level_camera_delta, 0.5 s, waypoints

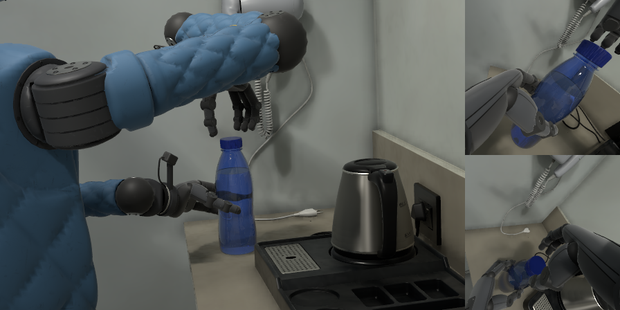R -26 223 1494, 0 100 1, 75 0 66, 55, tips 17 11 124, 27 82 125, 6 83 125, -16 83 121. L -28 382 1492, 93 37 6, 7 0 -100, 68, tips 17 -4 124, 27 -89 125, 6 -89 124, -16 -86 121. Camera 483, -1 19 98, 100 7 0

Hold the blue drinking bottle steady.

R502500501499543500501t500500500i500500500m500500500r500500500 L500500501500500500485t502462494i498522498m500512498r500504500
